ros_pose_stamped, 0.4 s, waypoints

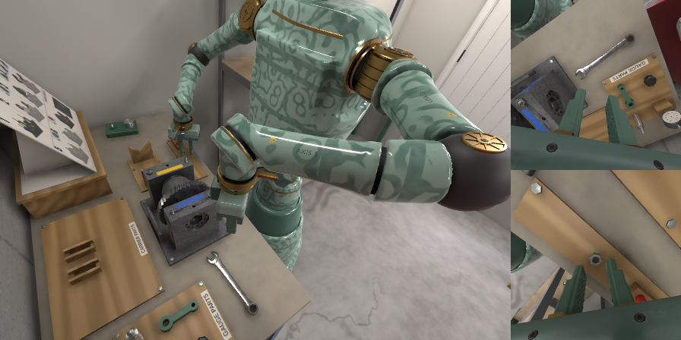R 315 -264 856, -1 0 -100, 83 -56 0, 27. L 413 244 1066, 0 -1 -100, 68 73 0, 27. Base. Camera 588 489 1501, -48 -55 -68, -81 57 11
right_pose: {position: {x: 0.3155, y: -0.2641, z: 0.8558}, orientation: {x: -0.884, y: -0.467, z: 0.003, w: 0.001}}
right_gripper: {position: 0.0270}
left_pose: {position: {x: 0.4134, y: 0.2438, z: 1.0663}, orientation: {x: 0.365, y: 0.931, z: -0.003, w: 0.001}}
left_gripper: {position: 0.0270}
base: {forward: 0.0000, left: 0.0000, turn_left: 0.000}

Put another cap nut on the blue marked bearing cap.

right_pose: {position: {x: 0.3147, y: -0.2644, z: 0.8541}, orientation: {x: -0.875, y: -0.484, z: 0.003, w: 0.001}}
left_pose: {position: {x: 0.4183, y: 0.2694, z: 1.0721}, orientation: {x: -0.010, y: 1.000, z: -0.004, w: 0.000}}
